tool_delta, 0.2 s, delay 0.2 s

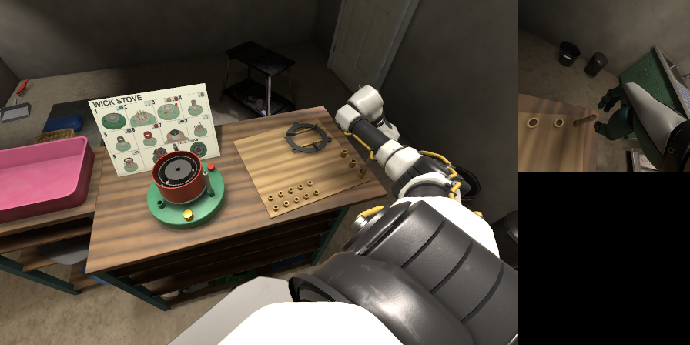R 405 600 580, 0 100 0, 100 0 -5, 26, tips 15 26 124, 24 67 125, 6 67 125, -10 40 66, -21 39 60. Base. Head -39 52. Camera 775, 0 79 62, 100 0 0

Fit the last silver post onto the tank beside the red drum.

R501499534500500500501t499500500i500500500m500500500r500500500l500500500 B500500500 E500500
